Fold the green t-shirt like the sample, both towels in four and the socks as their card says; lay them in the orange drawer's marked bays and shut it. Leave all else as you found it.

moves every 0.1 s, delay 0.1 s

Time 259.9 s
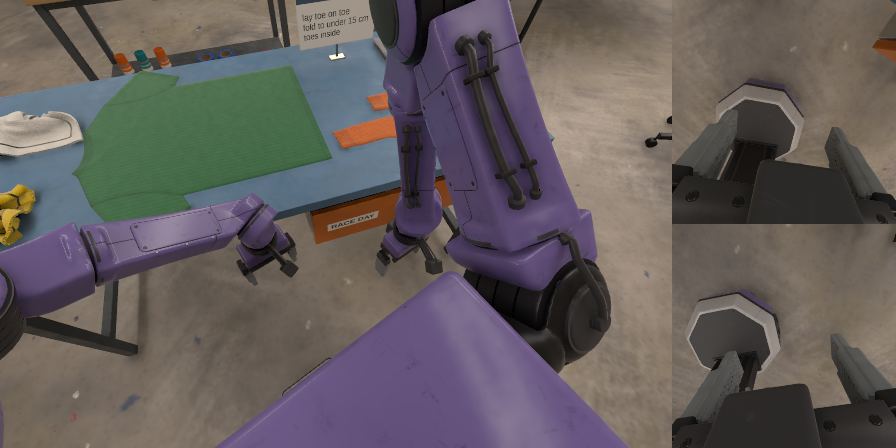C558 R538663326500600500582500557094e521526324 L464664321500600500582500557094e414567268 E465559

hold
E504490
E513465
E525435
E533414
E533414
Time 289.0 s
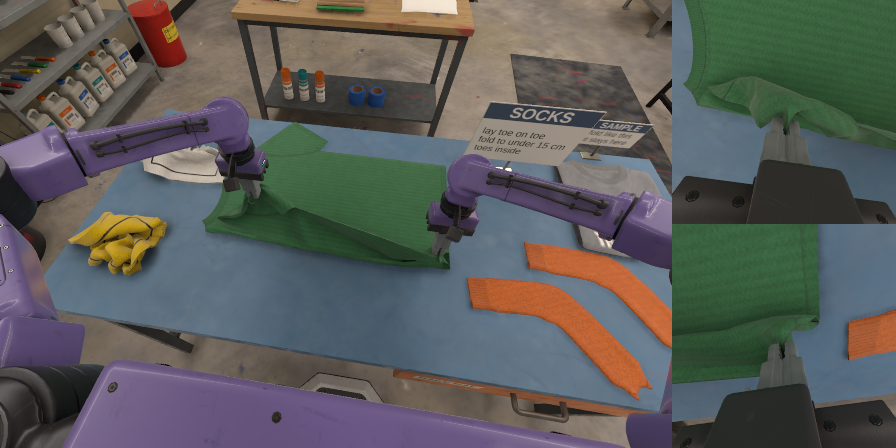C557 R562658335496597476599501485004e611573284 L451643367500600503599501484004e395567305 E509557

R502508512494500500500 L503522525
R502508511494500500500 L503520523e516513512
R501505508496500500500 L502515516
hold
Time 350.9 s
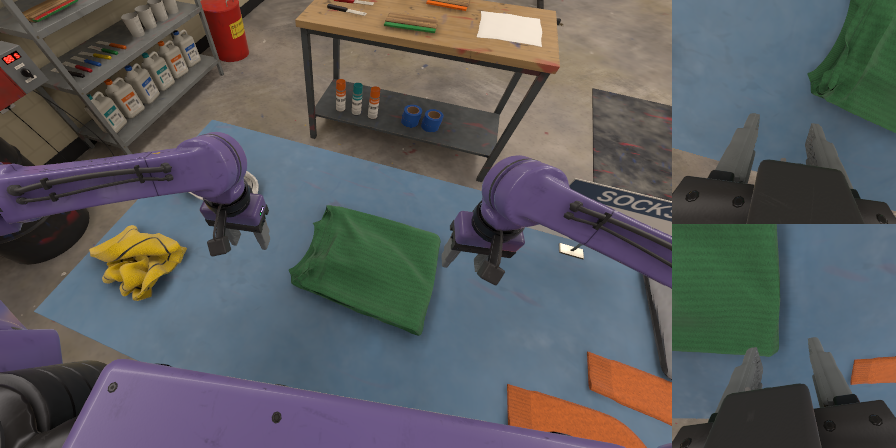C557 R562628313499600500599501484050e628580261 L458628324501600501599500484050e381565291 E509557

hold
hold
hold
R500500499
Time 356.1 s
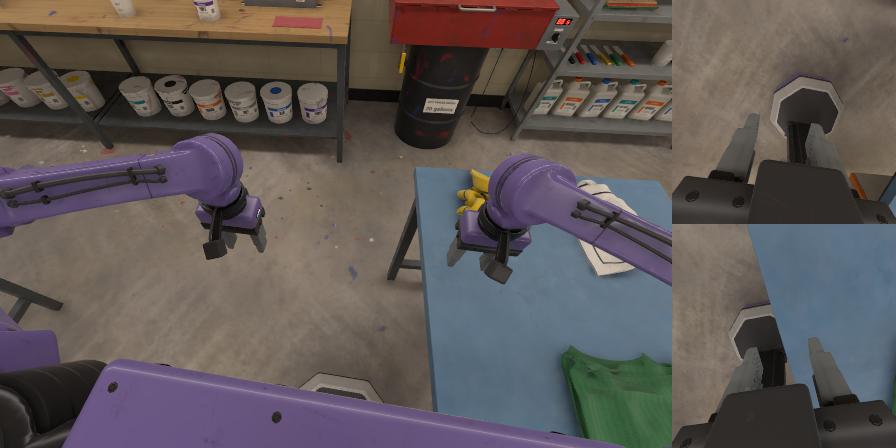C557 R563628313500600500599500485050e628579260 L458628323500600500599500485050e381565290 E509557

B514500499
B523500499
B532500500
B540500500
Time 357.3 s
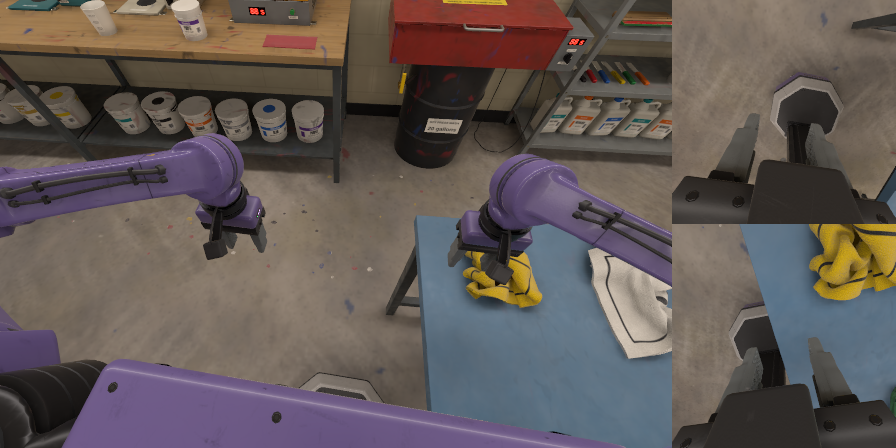C557 R564628312500600500599500485050e629579260 L458628323500600500599500485050e381565290 E509557

B573500501
B571500500
B568500500
B564500500
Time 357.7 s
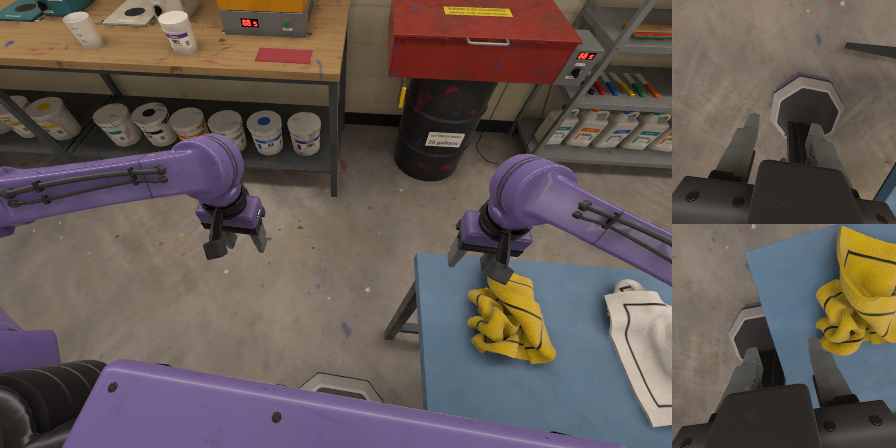C557 R564628312500600500599500485050e628579259 L458628323500600500599500485050e381565289 E509557

B559500500
B553500500
B545500500
B538500500
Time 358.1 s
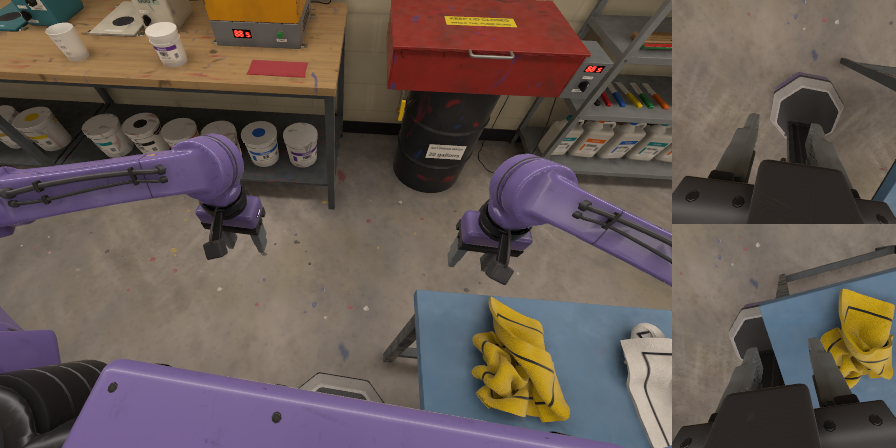C557 R564628312500600500599500485050e628579259 L457628322500600499599500485050e381565289 E509557

B530500500
B521500501
B511500500
B504500499
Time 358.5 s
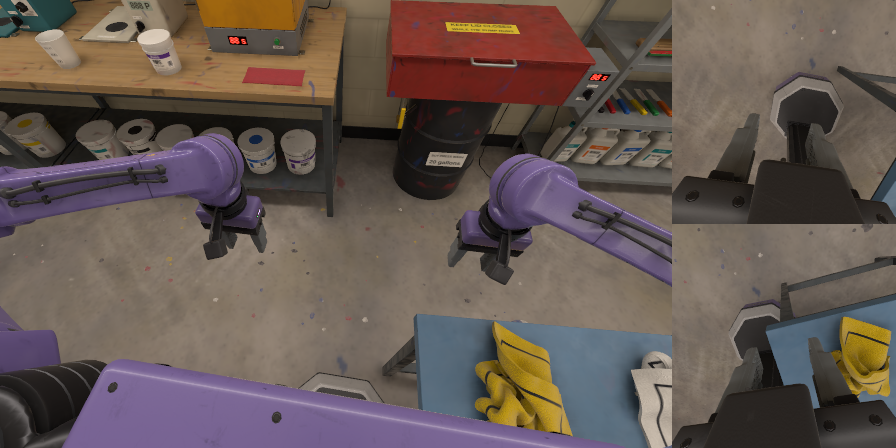C557 R564628312500600500599500485050e628579259 L457628322500600499599500485050e381565289 E509557

B500500494
L500499498 B499500487
R500500500 B500500479
L502500501500501500500 B500500472
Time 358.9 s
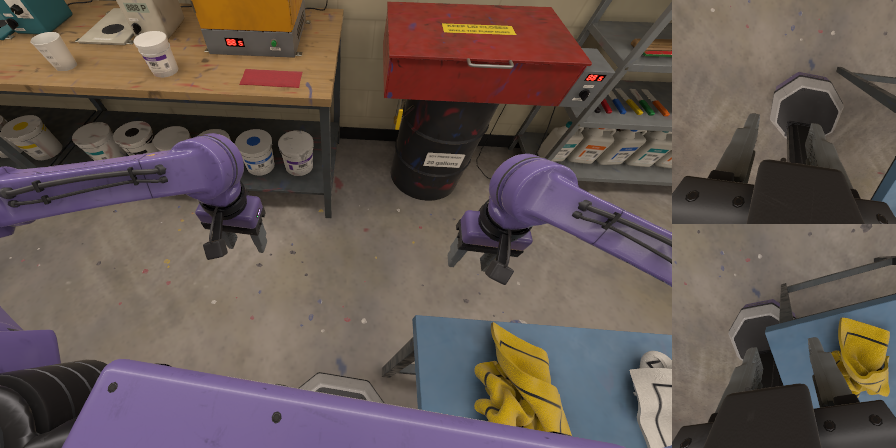C557 R564628313500600500599500485050e629579260 L458628323500600500599500485050e381565290 E509557

R501501501 B500500465
L501500500 B500500458
R501499498 B500500451
B500500445
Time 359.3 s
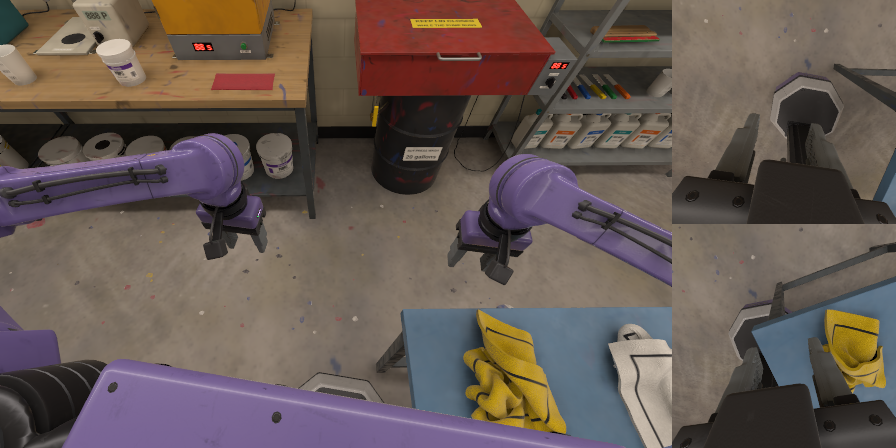C557 R564628312500600500599500485050e629579259 L458628323500600500599500484050e381565289 E509557

B500500440
L501500501 B500500435
B500500430
R501500499 B500500425
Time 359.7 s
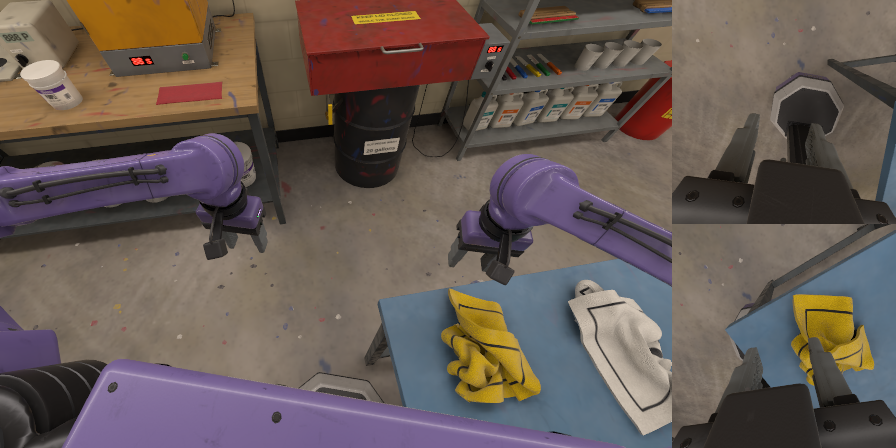C557 R564628312500600500599500485050e629579259 L458628323500600500599500484050e381565290 E509557

R501500499 B500500421
B500500418
B500500416
B500500414
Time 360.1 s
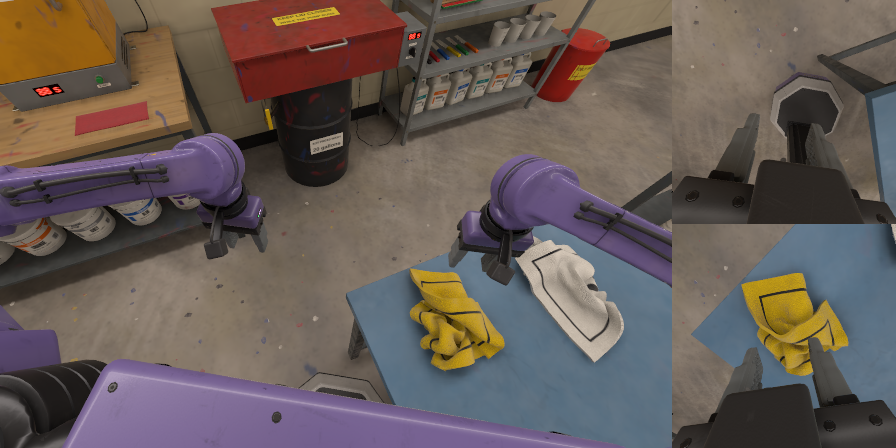C557 R564628312500600500599500485050e629579259 L458628323500600500599500484050e381565290 E509557

B500500412
B500500411
B500500411
B500500412
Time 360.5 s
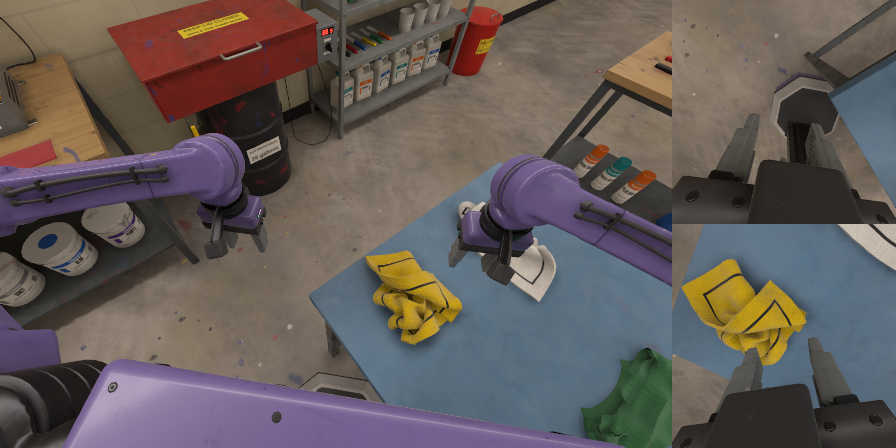C557 R564628312500600500599500485050e629579259 L458628323500600500599500484050e381565290 E509557

B500500413
B500500414
B500500416
B500500420
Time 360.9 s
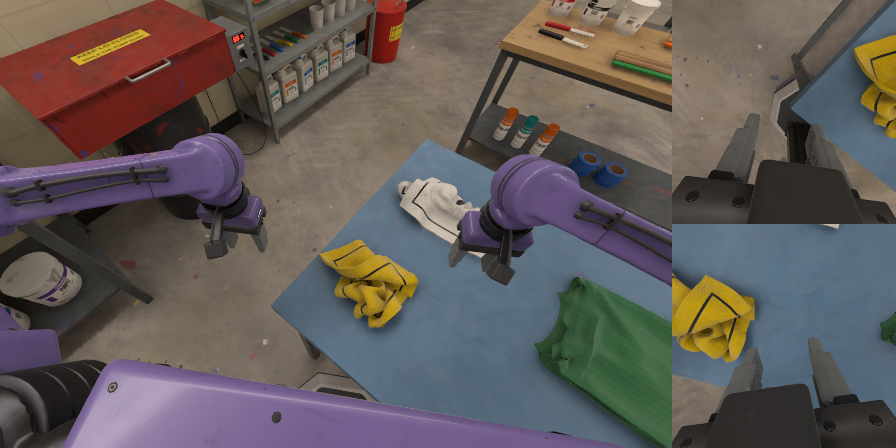C557 R564628312500600500599500485050e629579259 L458628323500600500599500484050e381565290 E509557

B500500424
B500500428
B500500432
B500500438
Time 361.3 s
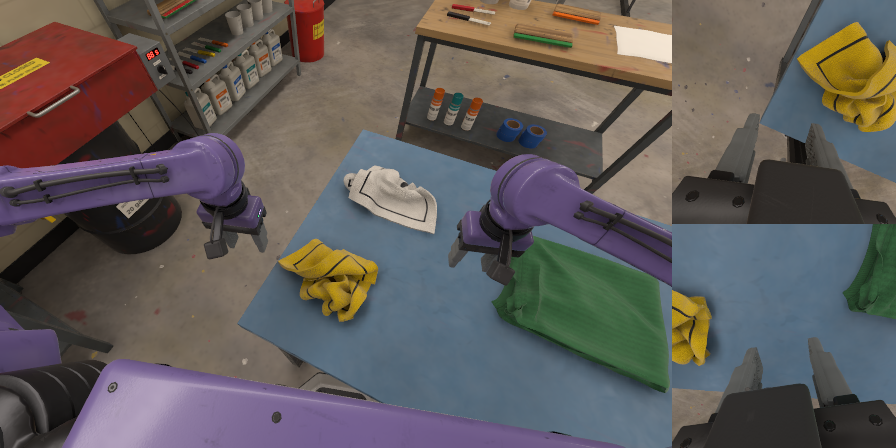C557 R564628312500600500599500485050e629579259 L458628323500600500599500484050e381565290 E509557

B500500443
B500500449
R499500500 B500500455
B500500463
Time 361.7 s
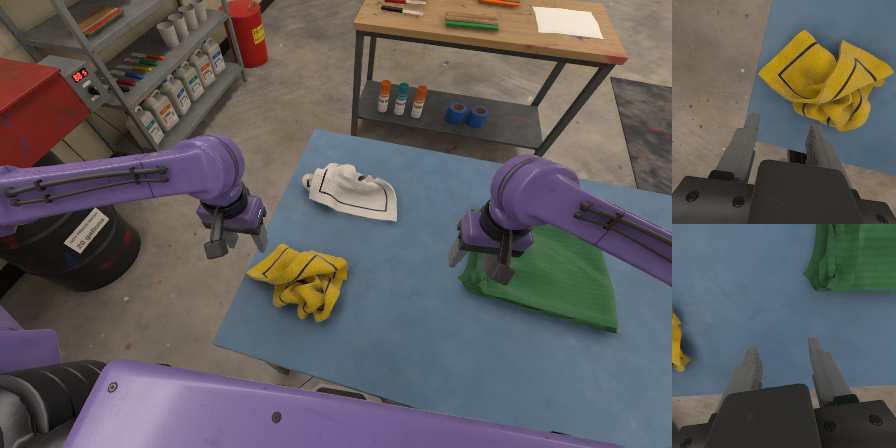C557 R564628312500600500599500485050e629579259 L458628323500600500599500484050e381565290 E509557

B500500470
L499500500 B500500477
B500500483
R499500501 L498500499 B500500491
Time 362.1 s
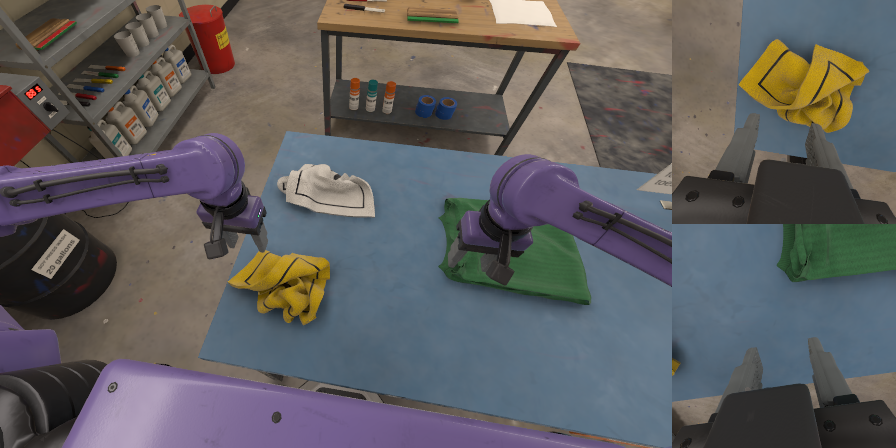C557 R564628312500600500599500485050e628579259 L458628323500600500599500484050e381565290 E509557

hold
hold
hold
hold
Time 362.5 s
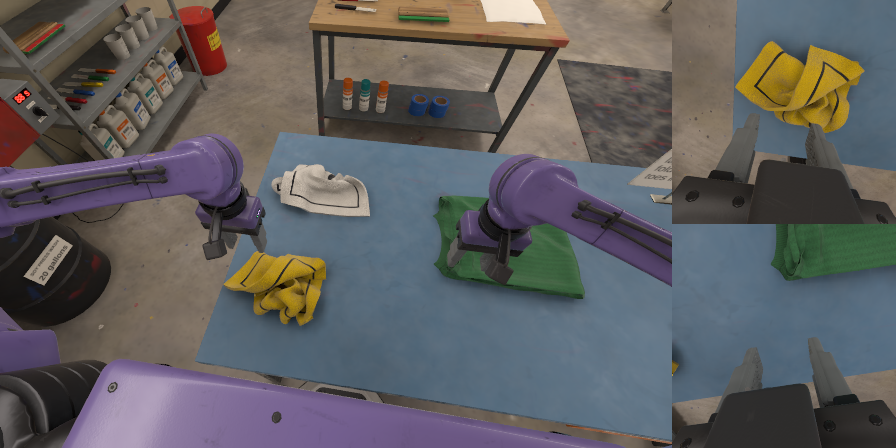C557 R564628313500600500599500485050e628579260 L457628323500600500599500484050e381565290 E509557

hold
E500502
E500511
E500522
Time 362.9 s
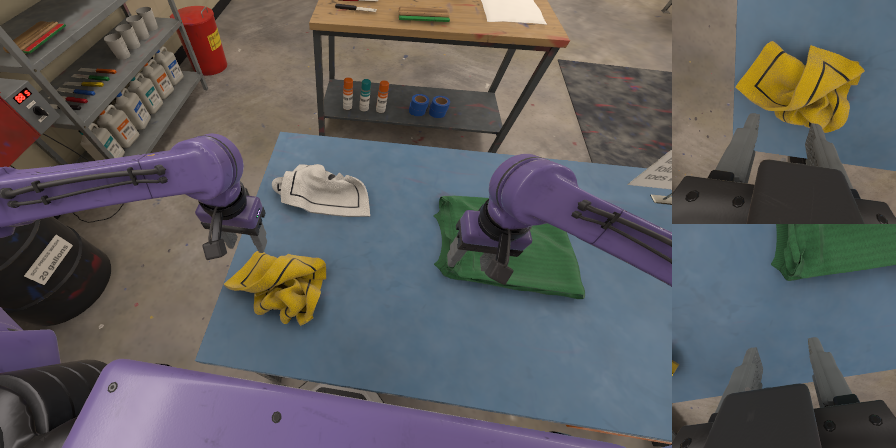C557 R564628313500600500599500485050e628579260 L457628323500600500599500484050e381565290 E509557

E500526
hold
hold
hold
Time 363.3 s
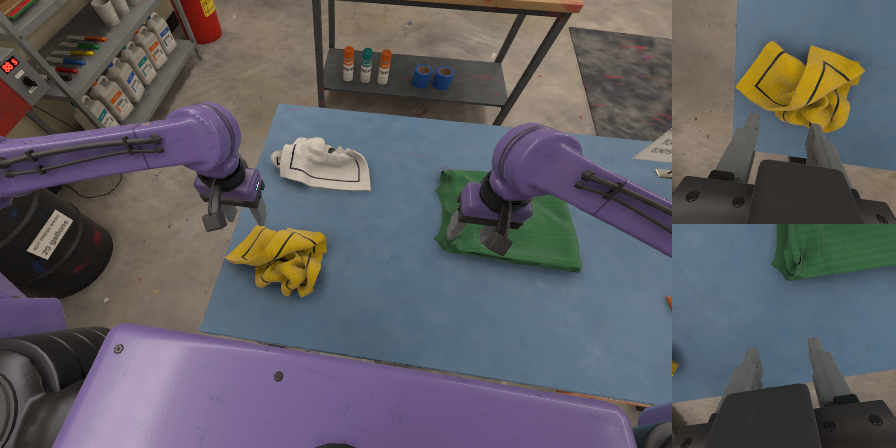C562 R564627314500600500599500485050e629578261 L458627324500600500599500484050e381564291 E509562

hold
hold
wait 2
L497504500500507500500
L495508500500514500500
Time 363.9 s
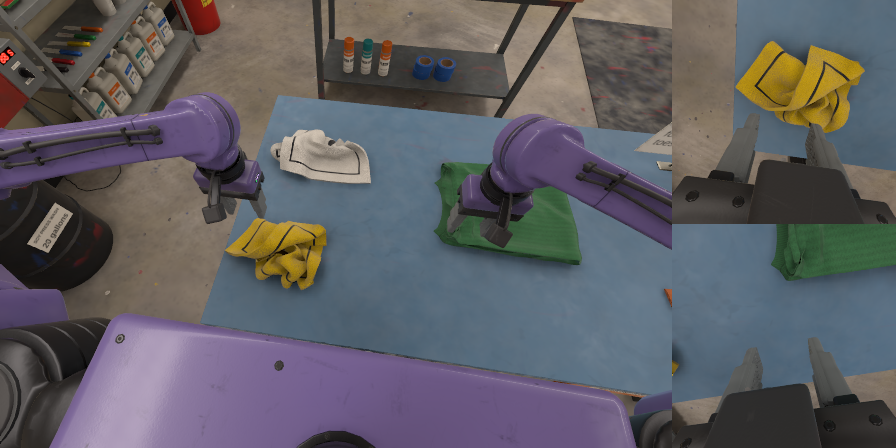C562 R564627314500600500599500485050e628578261 L458627324500600500599500484050e381564291 E509563

L493511499500520500500
L492512499500521500500
L492512499500521500500
L492512499500521500500
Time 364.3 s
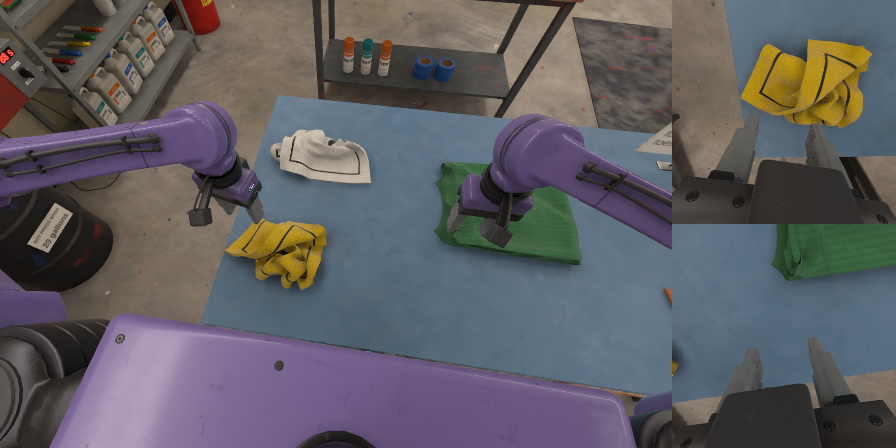C562 R564627314500600500599500485050e629578261 L455630324500600500592500462050e380565290 E509563

L493511500500521500500
L493511500500521500500
L492512500500521500500
L492512499500521500497
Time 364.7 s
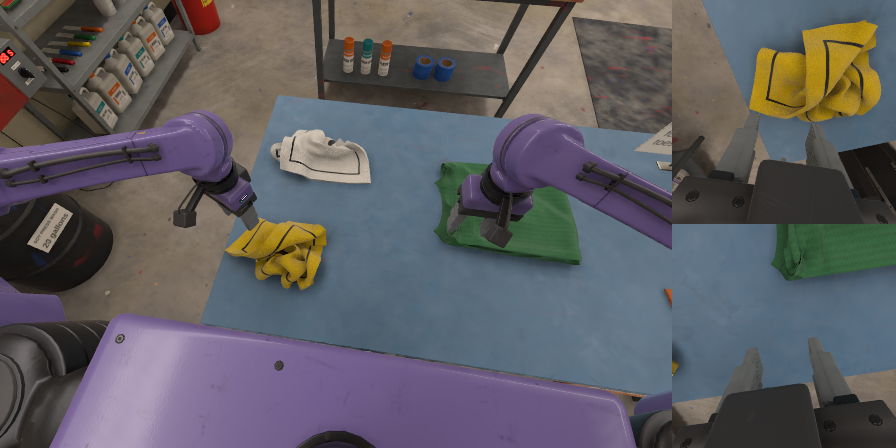C562 R564627314500600500599500485050e628578261 L453634324500600500580500440050e378567288 E509563

L492512500501521500500
L492511500500521500500
L492511500500521500500
L492511499500521500500
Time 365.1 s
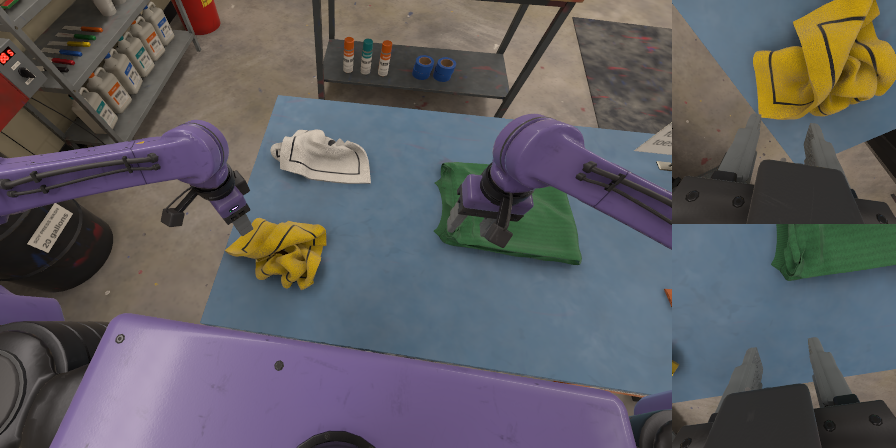C562 R564627314500600500599500485050e628578261 L450639324500600500561500421047e377569286 E509563

L493512499500521500500
L493512499500520500500
L492512500500520500500
L492511500501521500500
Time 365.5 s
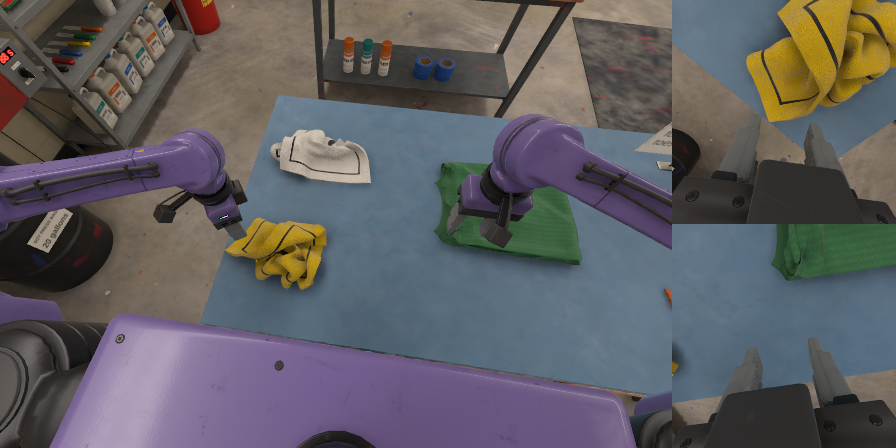C562 R564627314500600500599500485050e628578261 L447643324500600499539499408047e376570284 E509563

L492511500501521500500
L492512499500521500500
L492512500500521500500
L493512500500521500500
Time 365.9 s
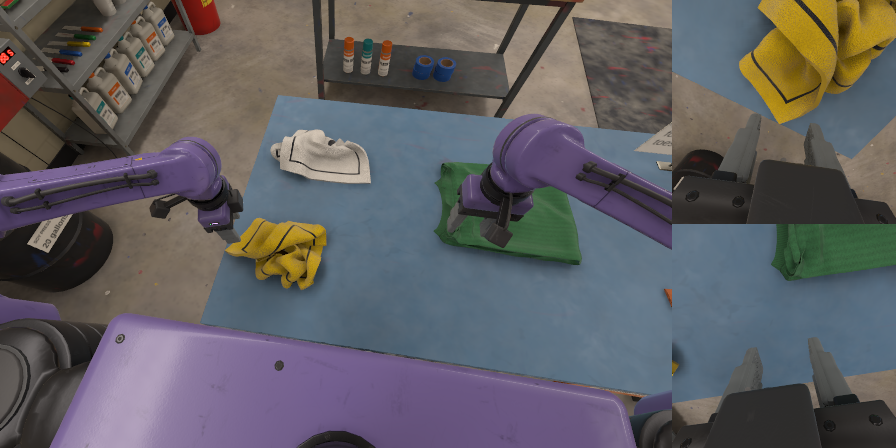C562 R564627314500600500599500485050e628578261 L444647324500600500515500401047e375571282 E509563

L493511500500521500500
L493511499500521500500
L492511499500521500500
L492512499501521500500
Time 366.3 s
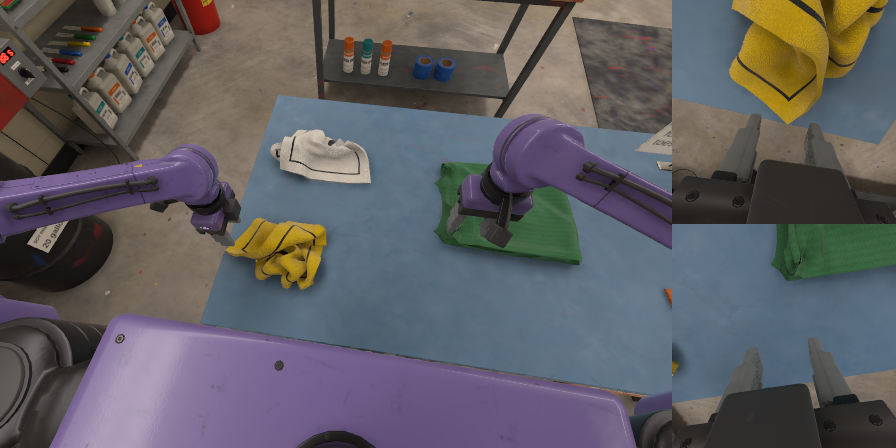C562 R564627314500600500599500485050e628578261 L442651324500600500489500401047e374572280 E509563

L492512500501520500500e498505493
L492512500500520500500e498505495
L492511500500521500500
L493510500500520500500
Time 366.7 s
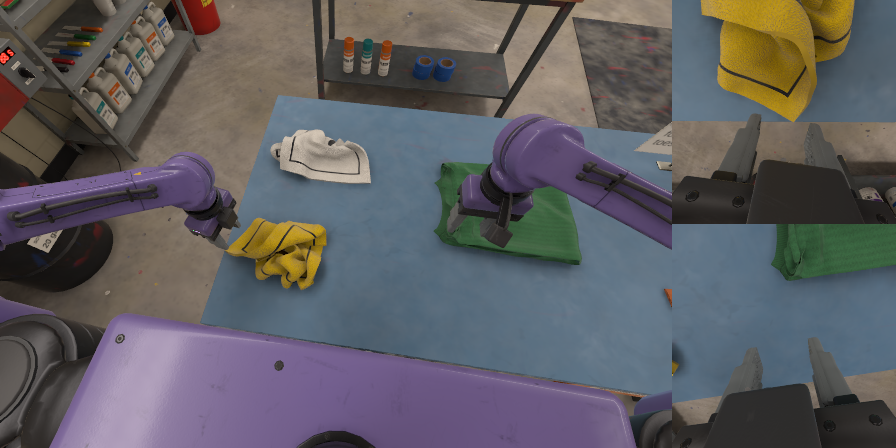C562 R564627314500600500599500485050e628578261 L439655324500600500464500407047e374573279 E509563

L495507500500514500500
hold
hold
hold
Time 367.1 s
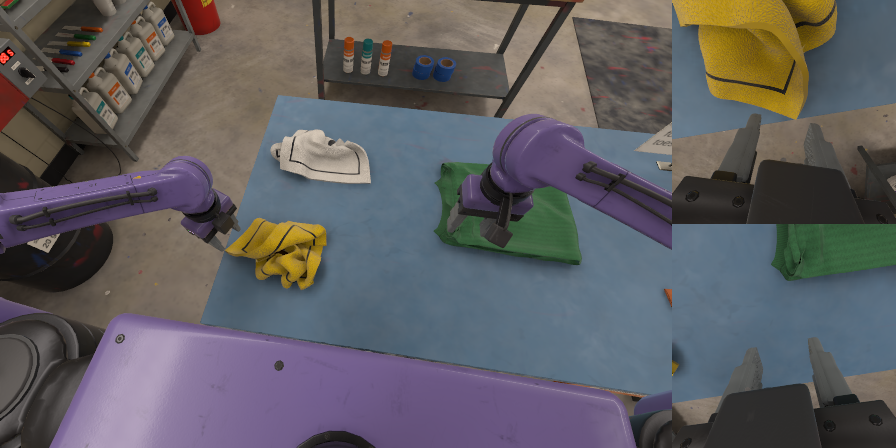C562 R564627314500600500599500485050e628578261 L437658324500600500450500413047e373574278 E509563

L502511498
L503522496
L503531494
L503531495
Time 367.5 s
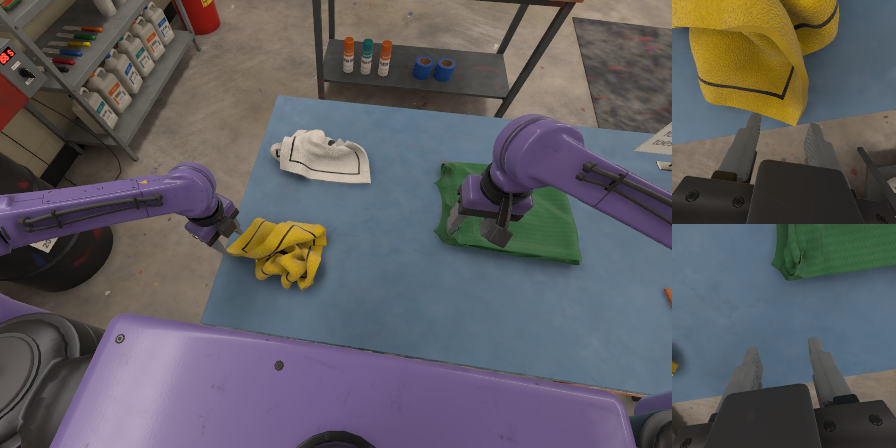C562 R564627314500600500599500485050e628578261 L438662323500600500450500413047e374574279 E509563

L502524496
L501515498
L501509499
L500507500
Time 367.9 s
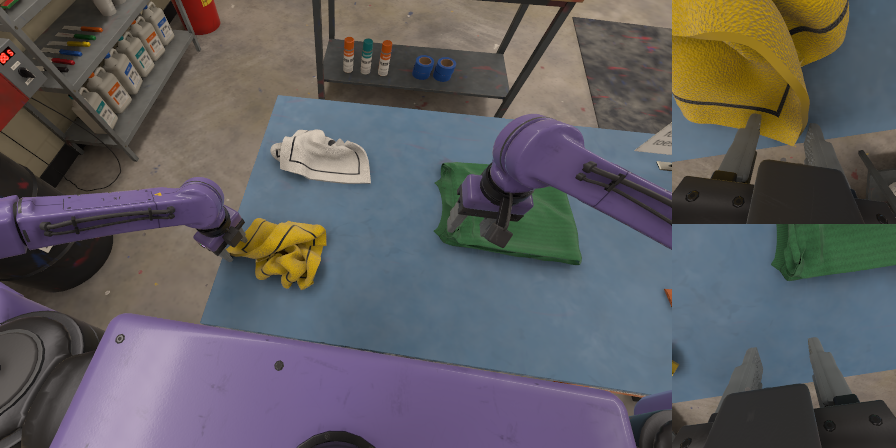C562 R564627314500600500599500485050e628578261 L439670322500600499450500413047e376576282 E509563

L500507500
L500507501
L500505500
hold
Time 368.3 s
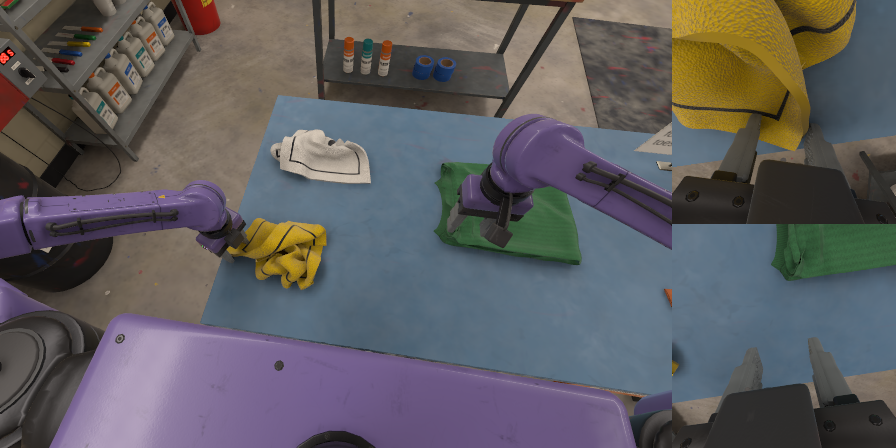C562 R564627314500600500599500485050e628578261 L439673322500600500450500413047e376577283 E509563

hold
hold
L500502501502500499493
L501502502503500498487
L501502503503500499500
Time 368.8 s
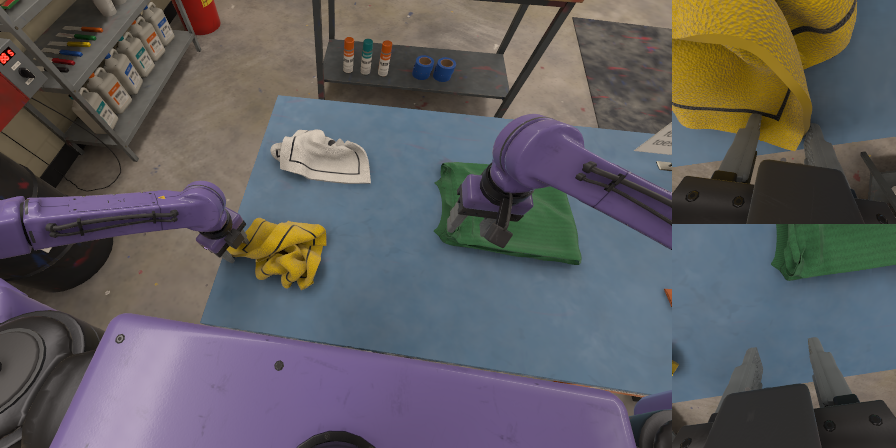C562 R564627314500600500599500485050e628578261 L439673322501600501450501413041e376577283 E509563

L502502503501500499494
L502502503
L502502503500500500495
L502502504
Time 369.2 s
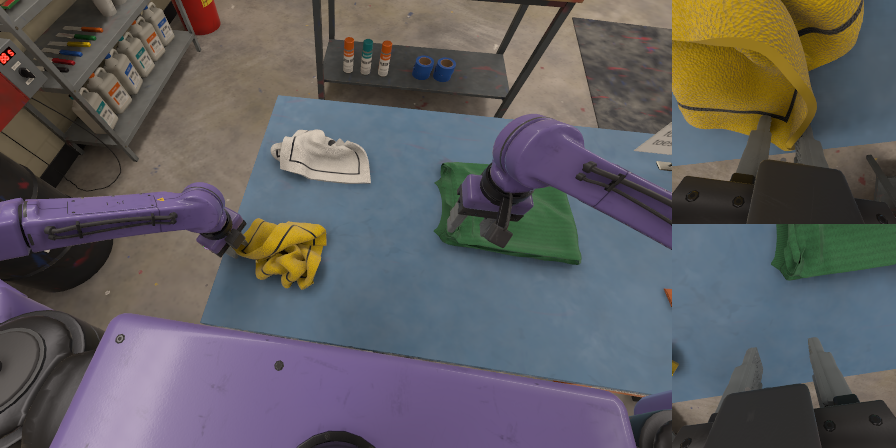C562 R564627314500600500599500485050e628578262 L439673323502600503450504413028e376577283 E509563

L501501503500500501495
L501502504
L501502503500500500495
L502502504
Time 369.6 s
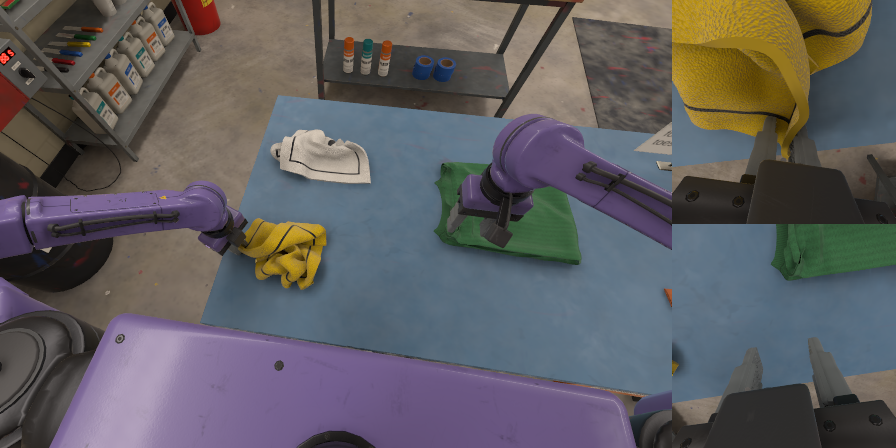C562 R564627314500600500599500485050e628578262 L440673324502600504450504413018e376577284 E509563

L502502503500500500493
L502502504499500500493
L502502504
hold
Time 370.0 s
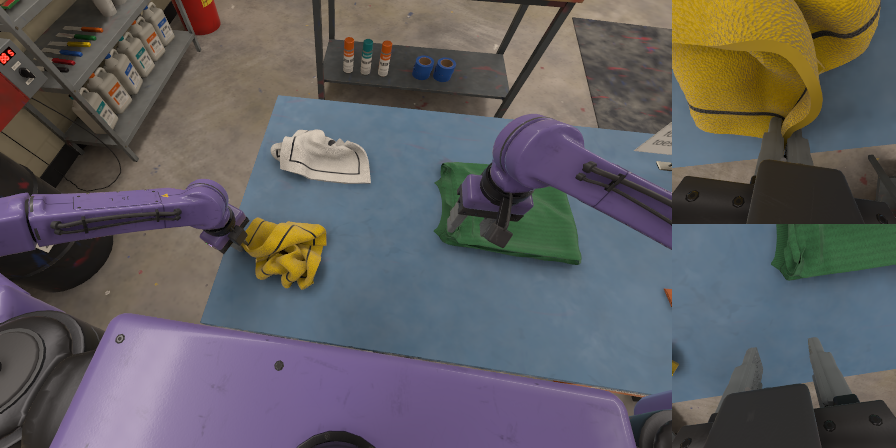C562 R564627314500600500599500485050e628578262 L441673326502600504450504413007e377577285 E509563

hold
hold
hold
hold
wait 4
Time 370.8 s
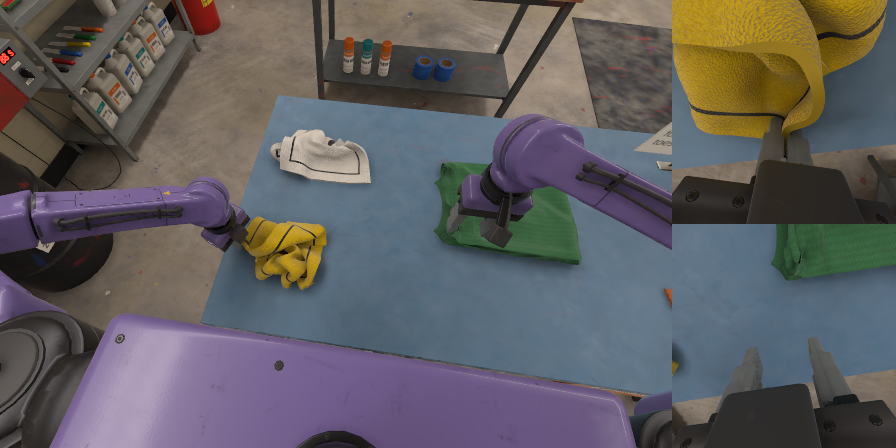C562 R564627314500600500599500485050e628578262 L441673326502600503450504413007e377577286 E509563

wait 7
L501495501
L501488501499500501500
L502483501498500501500
L502481501498500501500e499498498
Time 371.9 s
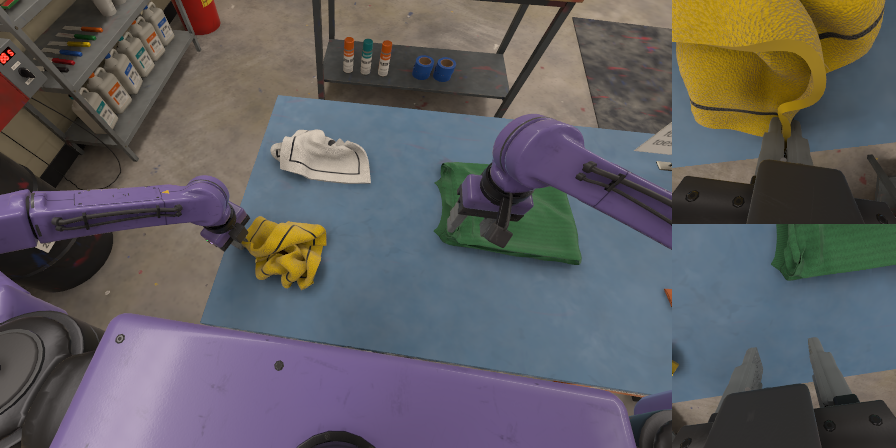C562 R564627314500600500599500485050e629578261 L441671326502600503450504413007e377577286 E509563

L503480501498500501500e499499498
L504478501498500501500
L507469502499498501500
L511460503499497501500
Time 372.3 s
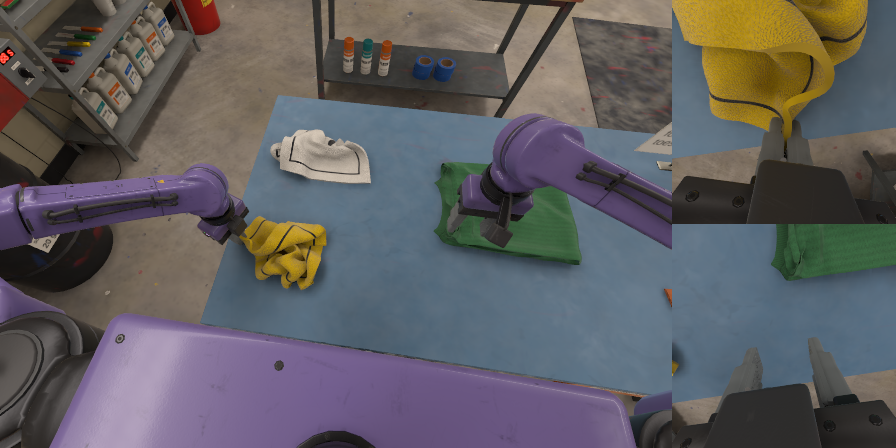C562 R564627314500600500599500485050e628578261 L442664326501600501450501413007e377576285 E509563

L514452503500496500500
L515449502500495500500
L515449502500495500500
L515449503499495500500
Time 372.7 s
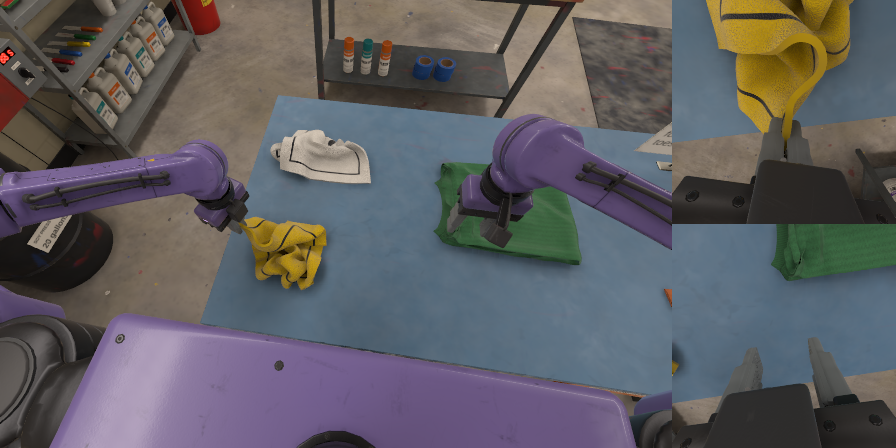C562 R564627314500600500599500485050e628578261 L446649327500600501454501411007e377572285 E509563

L515449503499495500500
L515449503499495500500
L515449503500495500500e508485511
L515449502500495500500e510484512
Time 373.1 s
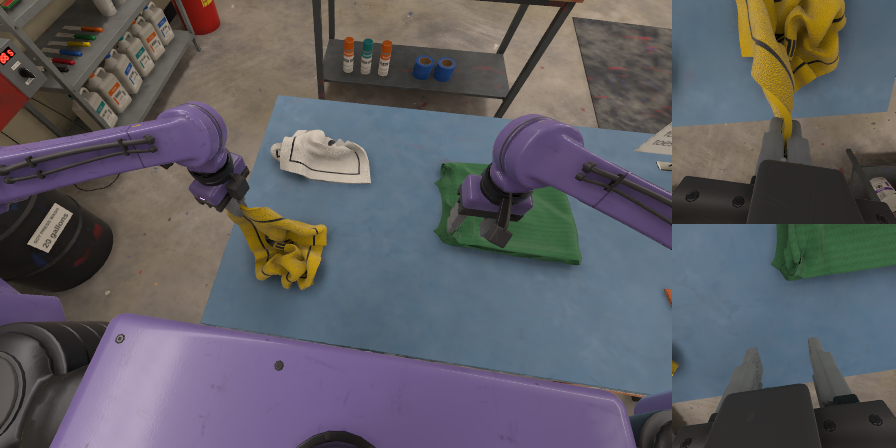C562 R564627314500600500599500485050e629578261 L451631328500600500460500409007e378567288 E509563

L517451502500495500500e512482514
L519453501499494500500e514481516
L521455501499494500500
L522455501499494500500
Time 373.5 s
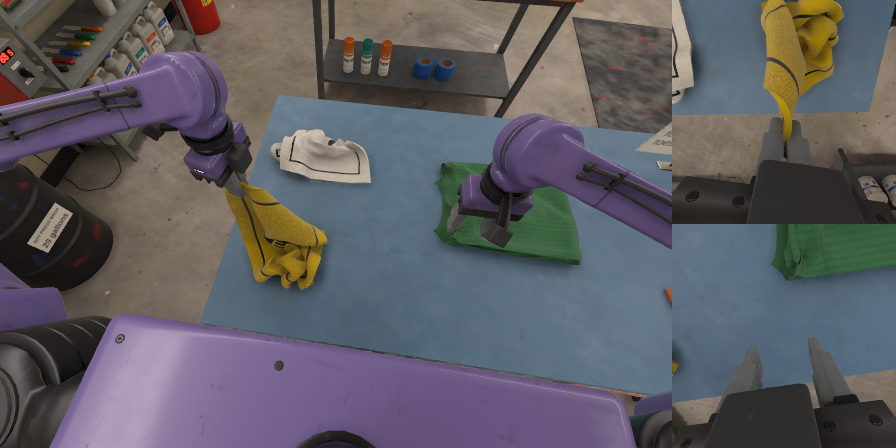C562 R564626314500600500599500485050e629578261 L457613329500600501465501406007e382561292 E509563

L522455501500494500500
L522455500500493500500
L522455500500493500500
L522455500500494500500
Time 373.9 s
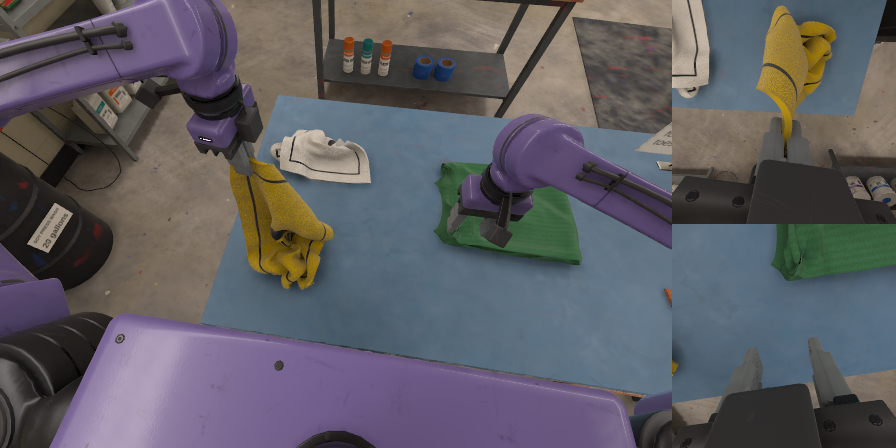C562 R564627314500600500599500485050e628578261 L465598329500600500473500404007e388552297 E509563

L522455500500494500500e522472508
L522455500500494500500e522473506
L522455500500494500500e523473505
L520458500500494500500
